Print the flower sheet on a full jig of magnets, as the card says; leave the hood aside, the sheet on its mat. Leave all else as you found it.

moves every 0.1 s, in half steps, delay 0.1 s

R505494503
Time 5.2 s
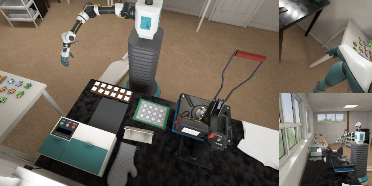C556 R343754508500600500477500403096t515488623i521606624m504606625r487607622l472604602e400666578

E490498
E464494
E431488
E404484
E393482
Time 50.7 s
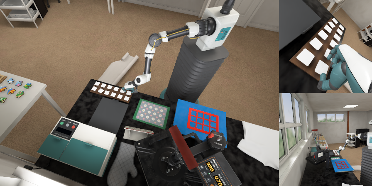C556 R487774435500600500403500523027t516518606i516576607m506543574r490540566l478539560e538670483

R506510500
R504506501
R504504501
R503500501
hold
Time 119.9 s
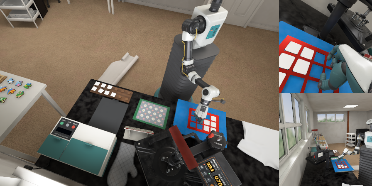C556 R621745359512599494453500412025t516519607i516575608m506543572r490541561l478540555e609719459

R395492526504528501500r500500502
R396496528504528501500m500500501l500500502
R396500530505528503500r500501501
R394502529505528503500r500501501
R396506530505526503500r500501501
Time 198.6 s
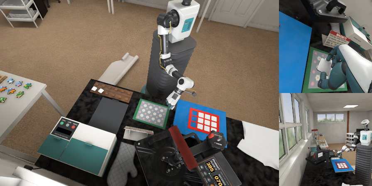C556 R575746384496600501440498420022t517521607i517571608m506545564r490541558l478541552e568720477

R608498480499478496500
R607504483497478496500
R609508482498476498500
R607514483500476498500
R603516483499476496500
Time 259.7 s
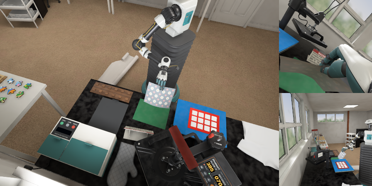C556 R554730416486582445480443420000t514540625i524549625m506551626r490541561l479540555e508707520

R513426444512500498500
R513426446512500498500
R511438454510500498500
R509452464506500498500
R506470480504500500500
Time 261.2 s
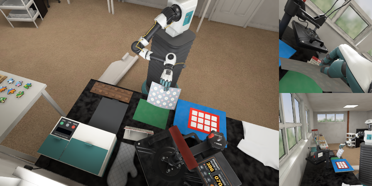C556 R557711401488588455478453414000t514540625i524549625m506552626r490541561l479540555e506696494

hold
hold
B501501500
B506506499
B516514499
B527523498
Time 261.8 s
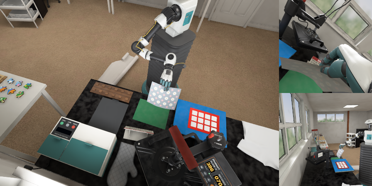C556 R558711401488588455478453414000t514540625i524549625m506552626r490541561l479540555e510696494

B536531498
B542536498
B544538497
B543538497
B539534497
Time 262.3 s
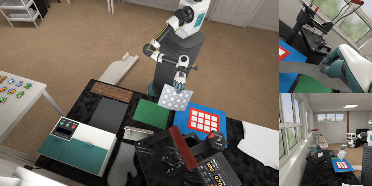C556 R583711396488588455477453415000t514540625i524549625m506552626r490541561l479540555e533697489

B533528498
B525522499
B515513499
hold
hold
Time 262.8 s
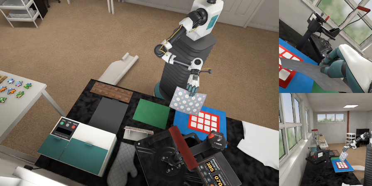C556 R603712391487588455477453415000t514540625i524549625m506552626r490541561l479540555e552695485

R494496504500500498500
hold
hold
hold
hold
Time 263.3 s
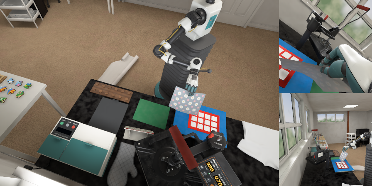C556 R601711392488588455476453415000t514540625i524549625m506552626r490541561l479540555e552696485

hold
hold
hold
hold
hold
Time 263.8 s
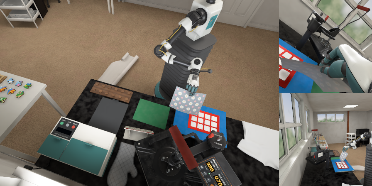C556 R601711391488588455476453415000t514540625i524549625m506552626r490541561l479540555e552695485

R520492493506498502500
R538488487514494505500
R559484478522492507500
R573480473528488511500
R583478469532486511500
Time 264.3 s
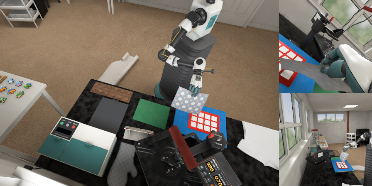C556 R609709388486593465481463409000t514540625i524549625m506552626r490541561l479540555e576710480

R583476467532486511500
R585476467534486511500
R585474469534484513500
R583474469532484513500
R579474471532484513500
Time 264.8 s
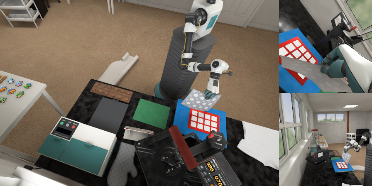C556 R630705381480598492497492400000t514540625i524549625m506552626r490541561l479540555e617706463

R557480478527480513500
R532484487519474515500
R510490494513472518500
R504490496509470520500
R502492496509468520500
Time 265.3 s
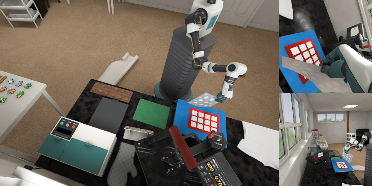C556 R640701376466594506517512402000t514540625i524549625m506552627r490541561l479540555e629697457

R504492496509468520500
R502494498509468520500
R502494498509468520500
R502494498509468520500
R502496500509468520500
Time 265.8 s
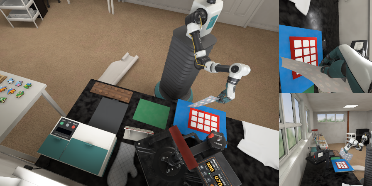C556 R640700374448586501541526412000t513540625i524549625m506552627r490541561l479540555e632694455

R500496500507468520500
R500496500507468518500i499496499
R500496500507468518500
R502496502507468520500
R500498502507468520500
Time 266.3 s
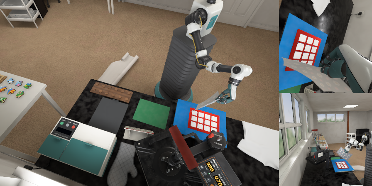C556 R640700373436576490558540429000t513540625i524548625m506552627r490541561l479540555e634693456

R500498502507468520500
R500498502507466520500
R500498502507466520500
R500498502507466520500
R500500502507468518500
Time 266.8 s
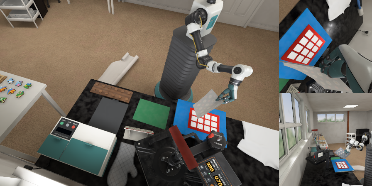C556 R639700372429566475567553449000t513540625i524548625m506552627r490541561l479540555e635693456

R500500502509468518500
R500498502509468520500
R498498502507466520500
R498500502507468518500
R498500502507468518500
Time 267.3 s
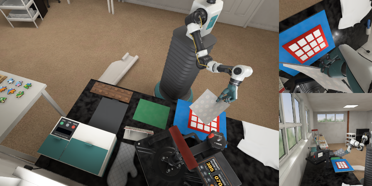C556 R639700371429556458569568474000t513540625i524548625m506552627r490541561l479540555e635694457

R498500502507468520500
R498500502507468520500
R498500502505468520500
R496502502505466518500
R496502502507466518500
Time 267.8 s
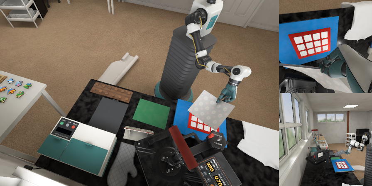C556 R639701370434547441560580497000t513540625i524548625m506552627r490541561l479540555e635696459

R496502502507468520500
R496502502505468520500
R498502500505466520500
R496502500507466518500
R496504500507466520500
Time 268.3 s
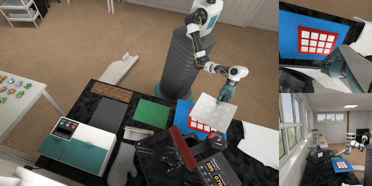C556 R638702369449540424541589519000t513540625i524547625m506552627r490541561l479540555e633699461

R494504500507468520500
R496504500505468520500
R496504500505468518500
R496504500505472516500
R498502500504480512500
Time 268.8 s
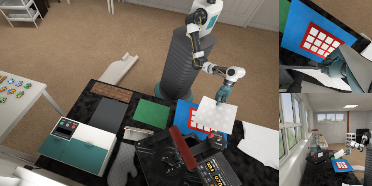C556 R638704368466538414518593533000t513540625i524547625m506552627r490541561l479540555e630702462

R500500502502488508500
hold
hold
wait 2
R498496504
R498494506
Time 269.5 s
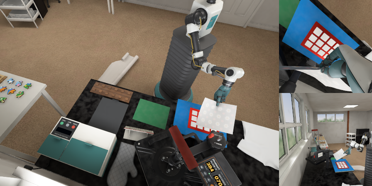C556 R638705367471537412511593536000t513540625i524547625m506552627r490541561l479540555e629702462

R498494506
hold
hold
hold
hold
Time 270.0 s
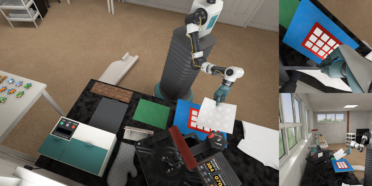C556 R637704368471537412511593536000t513540625i524547625m506552627r490541561l479540555e629703462

R500512504
R500532506
R502558508
R502572508
R502580508
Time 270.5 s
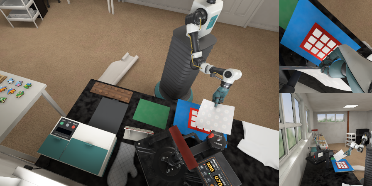C556 R637713368471538412511593536000t513540625i524547625m506552627r490541561l479540555e627707466

R502582508
R502576508
R502572510
R502556510
R502540508
